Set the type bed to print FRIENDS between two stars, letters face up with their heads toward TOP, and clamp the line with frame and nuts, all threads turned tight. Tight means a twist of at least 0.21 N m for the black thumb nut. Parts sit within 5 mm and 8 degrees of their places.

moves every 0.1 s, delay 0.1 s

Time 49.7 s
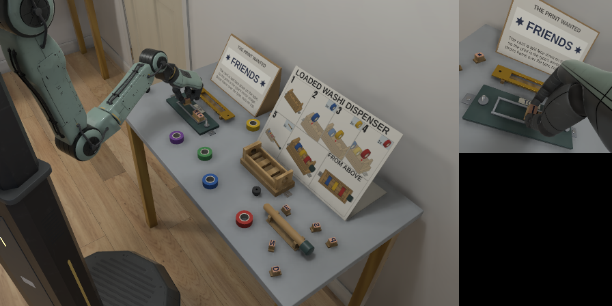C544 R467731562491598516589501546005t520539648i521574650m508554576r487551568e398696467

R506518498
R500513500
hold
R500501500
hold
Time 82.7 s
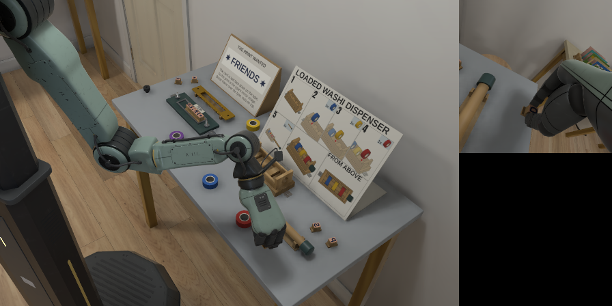C544 R524726412501600499551499414003t520540648i522570650m508554575r487551567e420692453

R476499558500463500500
R477500559500462500500
R479501559501462500500
R481501560501462500500
R482501560501462500500
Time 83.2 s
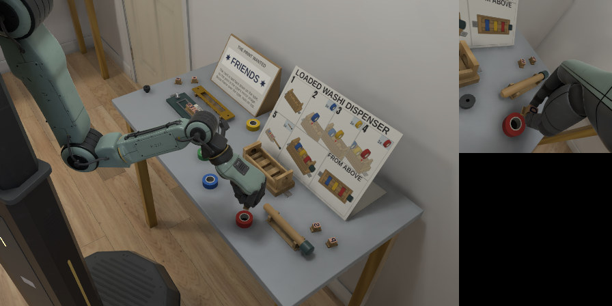C544 R513725444502600498594498467003t520540648i522570650m508554575r487551567e399696458

R484501560502462500500
R485501560502463500500
R487501561502463500500
R488501562502462500500
R490501562502462500500
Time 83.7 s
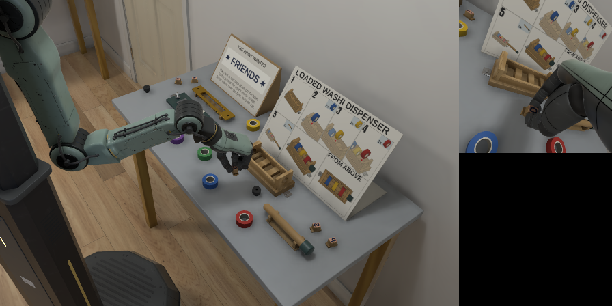C544 R505725477503600500593497537003t520540648i522570650m508554575r487551567e396696459

R492502563502462501500
R493504563501462501500t502509498
R495509560502464500500
R496516555502467501500
R497524542502475501500
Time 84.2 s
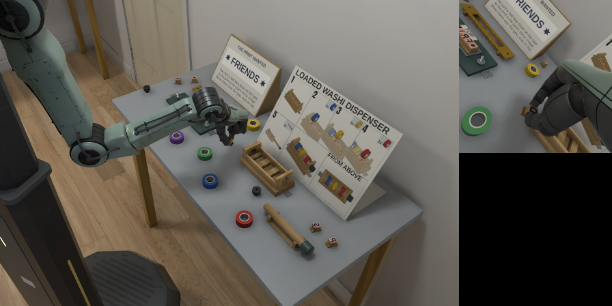C544 R502730514502600502542498591003t520540648i522570650m508554575r487551567e412694463

R499530526502484500500
R499529513502492500500
R500524505
R500516501
hold
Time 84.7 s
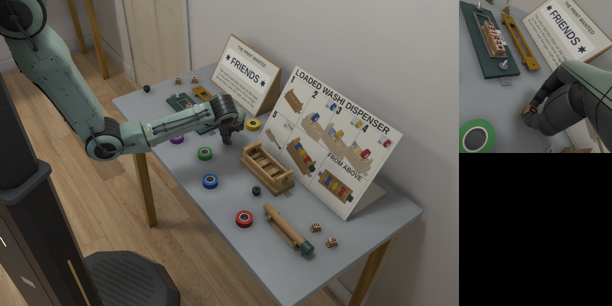C544 R502743521501600504527496596003t520540648i522570650m508554575r487551567e415693465

hold
hold
Rt501507499i500493498
Rt500502499i500498499
Rt500499500i500501500
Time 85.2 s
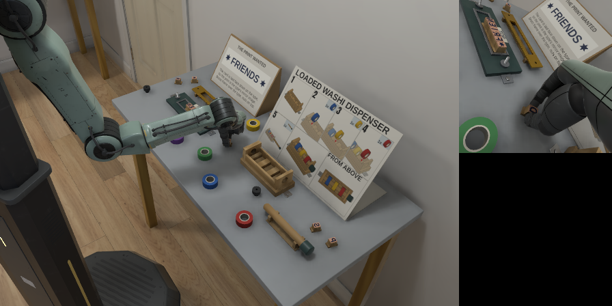C544 R502743521501600504528496596003t520540649i521571650m508554575r487551567e415693465

hold
Rt500499500i500501500
Rt500499500
Rt500496500i500503500
Rt500493500i499508500m500500502r500498504
Rt500493500i499509500m500499509r500497507
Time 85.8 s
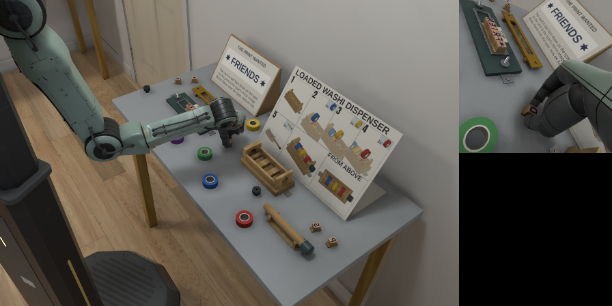C544 R502743521501600504528496596011t520535649i522576650m508554576r487551568e415693465

Ri499506500m500499506r500497508
Rm500497506r500499507
Rm500498505r500500505
R500498500
R500489500r500500502
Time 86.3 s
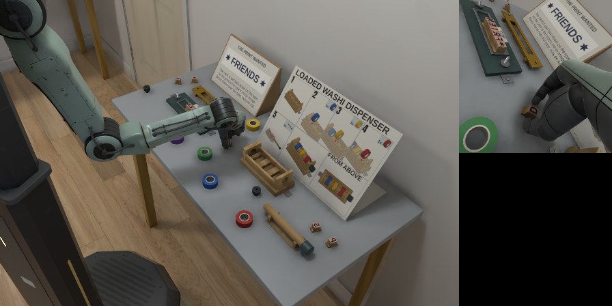C544 R502743521501600504528496596016t520531649i521582650m508551586r487548578e415693465

R500479500500502500500m500501502
R500474500499509500500
R499475500499517501500m500501502
R499482500500522501500
R500490500500525500500m499501501
